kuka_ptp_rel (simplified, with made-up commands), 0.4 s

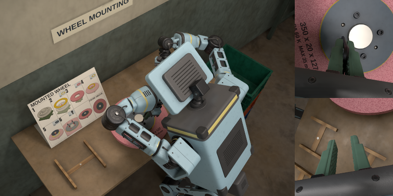R joints 122 52 -79 106 -53 93 -56, 423 -183 203, -36 41 -84, 88 46 -16, 24. L joints 140 16 -95 127 -80 99 -17, 354 83 167, 21 30 -93, 82 -58 0, 6. Torso joints 371. Base. Camera -183 931 1733, 31 -49 -81, -79 -61 6

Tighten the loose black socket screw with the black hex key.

L: PTP_REL {A1 0.12, A2 -0.76, A3 -0.10, A4 -0.20, A5 1.07, A6 0.30, A7 3.27}
L: GRIP(0.0)
